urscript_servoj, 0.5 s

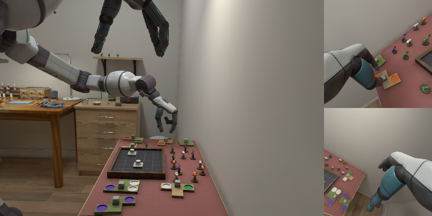R joints 83 43 -27 123 54 -114 45, 653 -234 1214, 0 0 -100, 100 0 0, 119, tips 21 -14 152, 30 130 154, 6 130 155. L joints 62 55 -44 100 46 -61 29, 768 344 855, 0 0 -100, -99 12 0, 13, tips 22 -34 153, 23 -82 155, 9 -54 93. Torso joints 474. Base. Camera 726 -764 1181, 1 98 -19, 100 -1 3
servoj([1.4438, 0.7557, -0.4694, 2.1481, 0.9398, -1.9915, 0.7933]) # right
rq_move(0) # right
set_thumb([0.021, -0.014, 0.152]) # right
set_index([0.030, 0.130, 0.154]) # right
set_middle([0.006, 0.130, 0.155]) # right
servoj([1.0752, 0.9539, -0.7642, 1.7391, 0.8099, -1.0695, 0.5046]) # left
rq_move(227) # left
set_thumb([0.022, -0.034, 0.153]) # left
set_index([0.023, -0.082, 0.155]) # left
set_middle([0.009, -0.054, 0.093]) # left
set_torso([0.474])
set_base([0.000, 0.000, 0.0000])

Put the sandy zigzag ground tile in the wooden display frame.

servoj([1.0620, 0.9479, -0.7673, 1.7279, 0.7957, -1.0515, 0.5048]) # left
rq_move(228) # left
set_thumb([0.022, -0.035, 0.153]) # left
set_index([0.023, -0.081, 0.155]) # left
set_base([0.000, 0.000, 0.0001])
